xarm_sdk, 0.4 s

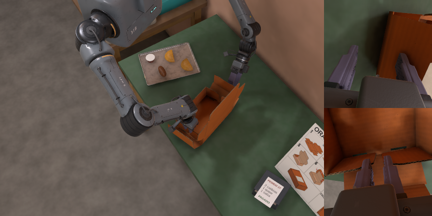R 362 -100 76, 1 15 -99, 99 -10 0, 20. L 410 234 71, 6 -71 -70, -8 -70 71, 61. Base. Camera 823 -811 1618, -35 40 -85, 82 57 -7
right.set_servo_cartesian([362.3, -99.8, 76.3, -179.9, -8.6, 84.2])
right.set_gripper_position(181)
left.set_servo_cartesian([410.2, 234.0, 71.4, 134.7, -5.4, -0.7])
left.set_gripper_position(555)
base.move(0.0, 0.0, 0.0)

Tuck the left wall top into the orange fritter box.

right.set_servo_cartesian([360.6, -101.6, 69.7, -179.8, -8.2, 84.2])
right.set_gripper_position(202)
left.set_servo_cartesian([399.8, 152.5, 86.4, 134.8, -5.8, -0.3])
base.move(-0.1, 0.1, 0.0)
